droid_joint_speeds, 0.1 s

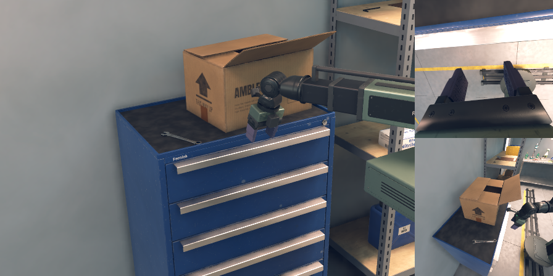R joints -30 66 66 -3 -74 26, 562 282 37, 27 10 -96, 8 -99 -8, 66. Torso joints 702. Camera -801 1096 730, 83 -38 -40, -44 -90 -5

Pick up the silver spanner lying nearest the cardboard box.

[-0.17, -0.015, -0.015, -0.12, 0.66, -0.09, 0.30, 0.000]
